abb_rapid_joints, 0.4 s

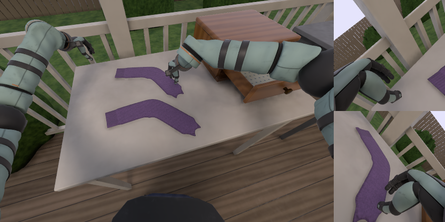R joints 104 40 -86 82 -130 62 -143, 645 -6 855, 0 0 -100, 92 39 0, 28, tips 13 19 104, 17 60 105, 4 60 105. L joints 68 53 -20 60 72 -69 37, 754 385 896, 21 -15 -97, -97 -15 -19, 28, tips 13 -19 104, 18 -60 105, 4 -60 106. Torso joints 147. Base. Head 2 41. Camera 210 5 1244, 56 3 -83, 4 -100 -1
T_ROB_R: MoveAbsJ [103.8,39.5,-85.8,82.2,-130.1,62.3,-143.5], vmax, fine, tool0;
T_ROB_R: g_MoveTo 28.1;
T_ROB_R: Set_thumb [12.8,19.1,104.3];
T_ROB_R: Set_index [17.4,59.9,105.2];
T_ROB_R: Set_middle [3.7,59.7,104.9];
T_ROB_L: MoveAbsJ [68.2,52.8,-20.1,59.9,71.6,-68.6,37.1], vmax, fine, tool0;
T_ROB_L: g_MoveTo 28.2;
T_ROB_L: Set_thumb [12.5,-19.0,104.4];
T_ROB_L: Set_index [17.7,-59.7,105.4];
T_ROB_L: Set_middle [3.6,-59.9,105.6];
Set_torso [147.3];
Set_base [0.0,0.0,0.0];
Set_head [2.2,40.9];

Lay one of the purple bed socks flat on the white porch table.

T_ROB_R: MoveAbsJ [103.8,39.4,-85.8,82.2,-130.1,62.4,-143.4], vmax, fine, tool0;
T_ROB_R: g_MoveTo 28.2;
T_ROB_R: Set_thumb [12.9,19.0,104.3];
T_ROB_R: Set_index [17.9,59.7,105.1];
T_ROB_R: Set_middle [3.6,59.7,104.9];
T_ROB_L: MoveAbsJ [84.2,40.2,-30.7,43.3,68.6,-77.8,40.1], vmax, fine, tool0;
T_ROB_L: g_MoveTo 28.3;
T_ROB_L: Set_thumb [12.4,-18.9,104.4];
T_ROB_L: Set_index [17.6,-59.2,105.4];
Set_base [-0.1,0.0,0.0];
